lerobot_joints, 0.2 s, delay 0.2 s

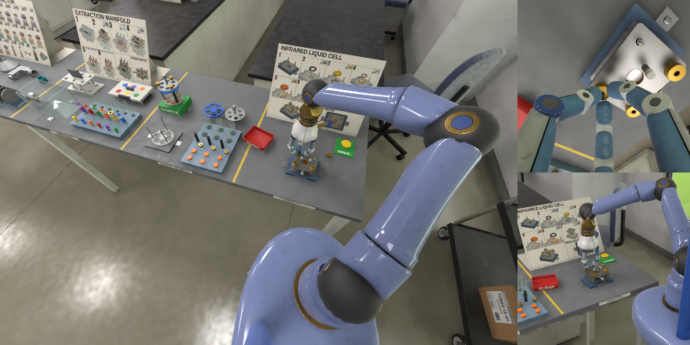R joints 35 56 72 101 -57 69 -125, 515 101 80, -1 1 -100, -100 2 1, 8, tips 0 -11 147, 15 4 149, -9 6 147. Torso joints 529. Base. Camera 8 164 702, 52 10 -85, 18 -98 0
{"j1.pos": 34.8, "j2.pos": 56.1, "j3.pos": 71.6, "j4.pos": 101.1, "j5.pos": -56.6, "j6.pos": 68.6, "j7.pos": -124.8, "grip.pos": 6, "thumb_x.pos": 0.0, "thumb_y.pos": -10.9, "thumb_z.pos": 146.8, "index_x.pos": 14.7, "index_y.pos": 4.0, "index_z.pos": 148.5, "middle_x.pos": -9.0, "middle_y.pos": 5.6, "middle_z.pos": 146.7, "t1.pos": 528.5, "forward.pos": 0.0, "left.pos": 0.0, "turn_left.pos": 0.0}

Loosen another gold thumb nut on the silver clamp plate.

{"j1.pos": 33.0, "j2.pos": 50.9, "j3.pos": 66.6, "j4.pos": 101.5, "j5.pos": -51.4, "j6.pos": 64.5, "j7.pos": -91.2, "grip.pos": 4, "thumb_x.pos": 0.0, "thumb_y.pos": -10.8, "thumb_z.pos": 146.5, "index_x.pos": 9.5, "index_y.pos": 5.1, "index_z.pos": 146.5, "middle_x.pos": -8.8, "middle_y.pos": 5.8, "middle_z.pos": 146.6, "t1.pos": 529.4, "forward.pos": 0.3, "left.pos": 0.1, "turn_left.pos": 0.0}
